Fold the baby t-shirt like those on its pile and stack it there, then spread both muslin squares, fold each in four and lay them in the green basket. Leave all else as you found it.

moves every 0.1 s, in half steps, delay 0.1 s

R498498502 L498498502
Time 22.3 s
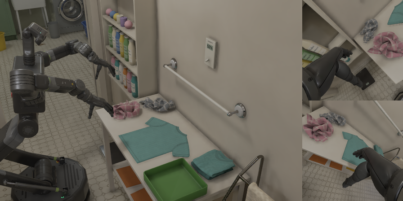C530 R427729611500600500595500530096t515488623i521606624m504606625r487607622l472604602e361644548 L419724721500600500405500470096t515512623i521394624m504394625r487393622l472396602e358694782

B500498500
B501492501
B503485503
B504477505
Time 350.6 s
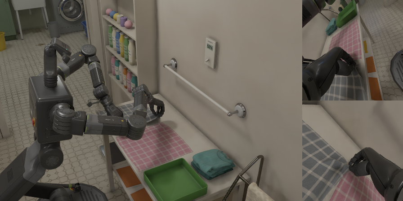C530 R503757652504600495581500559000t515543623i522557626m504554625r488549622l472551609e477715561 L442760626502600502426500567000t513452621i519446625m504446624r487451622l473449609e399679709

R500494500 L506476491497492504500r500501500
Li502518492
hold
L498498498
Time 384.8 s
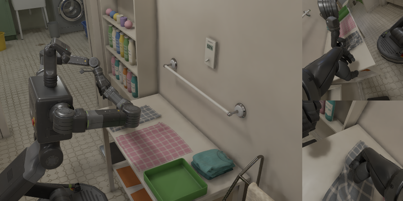C530 R450767673491599507574502567000t521544580i517548625m506544575r490540566l478539560e470713580 L415749704500600500444500583034t515478624i521428625m504428625r488428622l472426609e328690724

R464500484 L493488554
R467498483500496502500 L494488550
R465498481 L498492530
R468498477500496502500e500500498 L500496510
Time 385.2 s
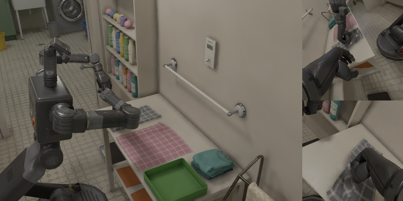C530 R444767670490599507572503569000t521544580i517548625m506544575r490540566l478539560e470715580 L414748714500600500444500583034t515478624i521428625m504428625r488428622l472426609e328690724

R469498473e503498495
R471498472499496504500e504500493
R472498470
R474498468500496502500
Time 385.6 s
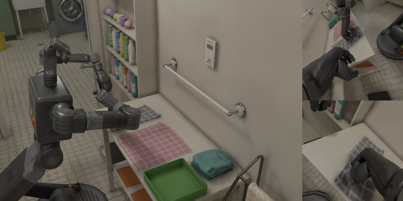C530 R437767665488599506570504571000t521544580i517548625m506544575r490540566l478539560e471715579 L414748714500600500444500583034t515478624i521428625m504428625r488428622l472426609e328690724

R474498470500496502500
R472496476
R470494488500498502500
R468494497500496502500 L498498498
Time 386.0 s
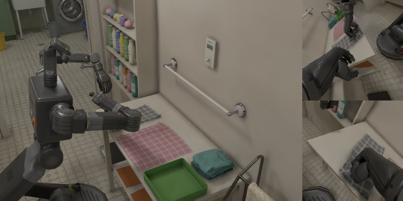C530 R431767660487599506569505573000t521544580i517548625m506544575r490540566l478539560e471716577 L414748714500600500444500583034t515478624i521428625m504428625r488428622l472426609e328690724

R466492507500496502500
R465490513500496502500
R466490517e483494533
R468492516e483492533
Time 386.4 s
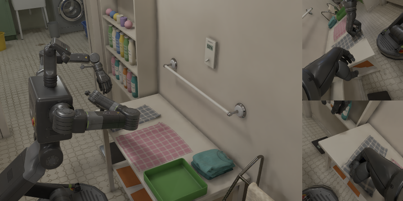C530 R424766662485599505567506574000t521544580i517548625m506544575r490540566l478539560e468716582 L414748714500600500444500583034t515478624i521428625m504428625r488428622l472426609e328690724

R480494508
hold
hold
hold
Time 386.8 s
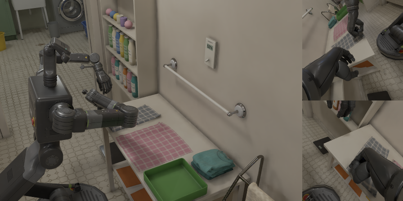C530 R421765664485599505567506574000t521544580i517548625m506544575r490540566l478539560e467716585 L414748714500600500444500583034t515478624i521428625m504428625r488428622l472426609e328690724

hold
hold
L498498500
hold
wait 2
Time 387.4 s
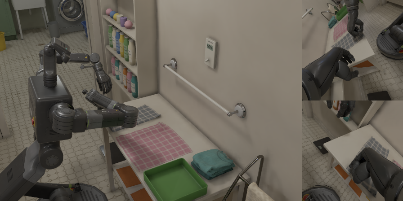C530 R421765664485599505567506574000t521544580i517548625m506544575r490540566l478539560e467716585 L414748714500600500444500583034t515478624i521428625m504428625r488428622l472426609e328690724

R521482498498500502500
R545470501496502501500 L498496498
R561468502496502499500
R563476503496502499500
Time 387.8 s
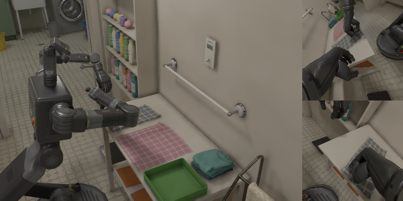C530 R427762664485599503567508574000t521544580i517548625m506544575r490540566l478539560e469714583 L414748714500600500444500583034t515478624i521428625m504428625r488428622l472426609e328690724

R572484507494504501500
R582490511492504500500e513478488 L499498494
R591494513490504500500e510476492 L501502476500502500500
R599494516490504500500 L501508455500504500500
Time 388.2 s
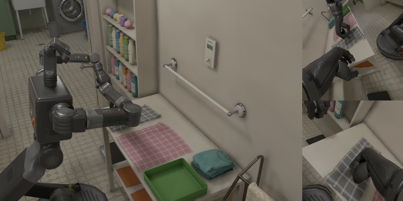C530 R443759666485599498569512572000t521544580i517548625m506544575r490540566l478539560e472710579 L414748714500600500444500583034t515478624i521428625m504428625r488428622l472426609e328690724

R603496517490504500500 L505512438500504500500
R599498516490504500500 L508516430500504500500
R592496517490504498500 L515516428500504500500e523490507
R586496518490504498500 L518516424500504500500e531486507
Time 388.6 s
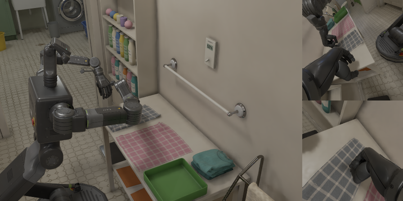C530 R464759670484598491571518568000t521544580i517548625m506544575r490540566l478539560e473707579 L416751701500600500446500584034t515478624i521428625m504428625r488428622l472426609e329690724

R576500516494504499500 L525516419500504500500
R567504514496504499500 L530518414
R559510512 L535518409
R552514513 L540518406
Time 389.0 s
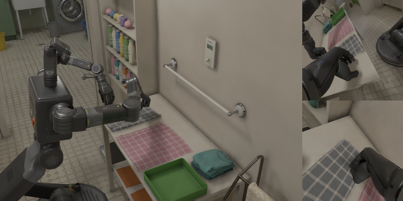C530 R480760673484598486573521565000t521544580i517548625m506544575r490540566l478539560e471705583 L421755685499600500448499586034t515478624i521428625m504428625r488428622l472426609e338687726

R545518509 L540520406e590480500
R535518507e490502516 L539520410e593478495
R523518505 L535520419
R514512503 L531520429
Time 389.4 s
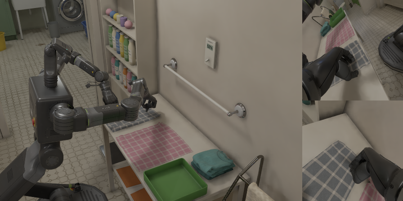C530 R489764676484598486573521565000t521544580i517548625m506544575r490540566l478539560e468706587 L431760664499600500448499586034t515478624i521428625m504428625r488428622l472426609e361682726

R504512499 L525522438
R500510498 L521520449
R498510498 L516518462
R498508498 L512518474
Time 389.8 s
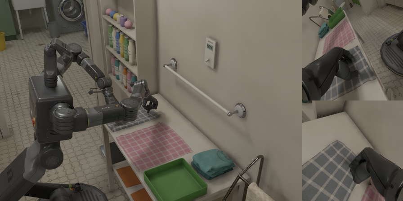C530 R490767676484598486573521565000t521544580i517548625m506544575r490540566l478539560e468707588 L435765655499600500448499586034t515478624i521428625m504428625r488428622l472426609e372682723

R500504498 L507514485
R501504496 L504512491
R502502492 L501506494
R504498489 L502500492
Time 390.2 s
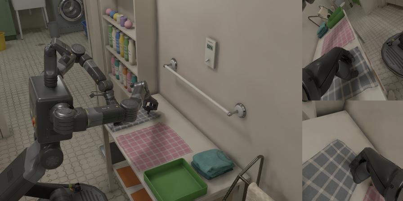C530 R490768676484598486573521565000t521544580i517548625m506544575r490540566l478539560e467708588 L437768652499600500448500586034t515478624i521428625m504428625r488428622l472426609e378682721

R507496485 L504498489
R508498481 L507498485
R509498477 L508498481
R512498474 L510498480
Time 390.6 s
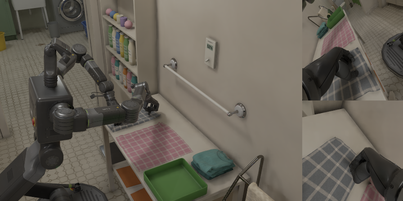C530 R492768673485598486573521565000t521544580i517548625m506544575r490540566l478539560e469709586 L438768650500600500448500586034t515478624i521428625m504428625r488428622l472426609e380682721

R514498474 L510498480
R514498474 L508498481
R511496478 L508496483e521492488
R508496481 L507496485
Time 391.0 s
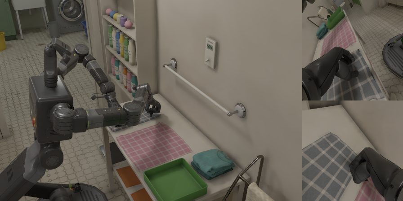C530 R495768668484598486573521565000t521544580i517548625m506544575r490540566l478539560e472709580 L440768646499600500448500586034t515478624i521428625m504428625r488428622l472426609e385681718

R505498487 L504498489
R504498491 L502500492
R501498494
hold
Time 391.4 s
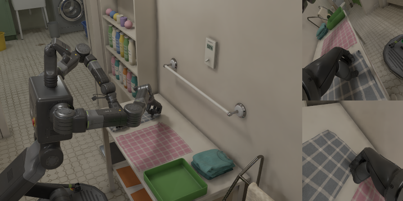C530 R496768666484598486573521565000t521544580i517548625m506544575r490540566l478539560e472709578 L441768645500600500448500586034t515478624i521428625m504428625r488428622l472426609e387680717

hold
R497492504 L498494502
R494486511 L495490505
R485484521 L491488512
R480490527 L486492518
